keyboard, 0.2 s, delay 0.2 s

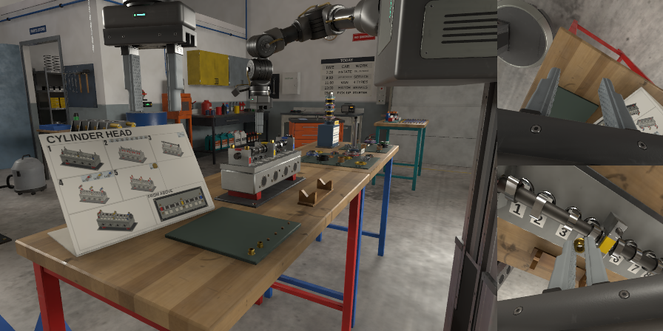R 38 118 1174, 0 100 -1, -20 1 98, 12. L -129 8 453, 0 100 -1, -97 0 23, 48. Base. Camera 343, 0 21 98, 100 0 0

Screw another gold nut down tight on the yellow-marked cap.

R> f8 w10 q4 x12
